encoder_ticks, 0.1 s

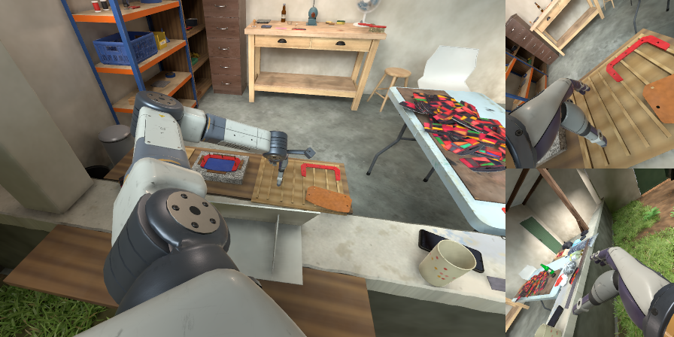R joints -8 33 24 139 -141 58 -92, 496 -313 312, 69 66 -30, 69 -72 -1, 96, tips 15 -12 123, 21 106 124, 4 106 125, -13 107 122, -28 104 102. L joints 51 85 -77 97 42 -52 85, 478 589 70, 2 -1 -100, -65 -76 -1, 96, tips 15 12 123, 24 -105 124, 6 -106 125, -10 -41 66, -21 -39 59. Torso joints 667. Base. Head 62 41. Camera 89 75 648, 35 67 -66, 89 -46 0
1952,2422,2321,3627,439,2703,996,96,15,-12,123,21,106,124,4,106,125,-13,107,122,-28,104,102,2627,3020,1172,3148,2521,1455,3018,96,15,12,123,24,-105,124,6,-106,125,-10,-41,66,-21,-39,59,667,0,0,2048,2759,2519

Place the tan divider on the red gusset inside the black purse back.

1952,2423,2322,3627,440,2702,996,96,15,-12,123,21,106,124,4,106,125,-13,107,122,-28,104,102,2665,2941,1163,3154,2499,1378,3038,96,15,13,123,24,-106,124,6,-107,125,-10,-41,65,-21,-39,60,667,0,0,2048,2759,2519
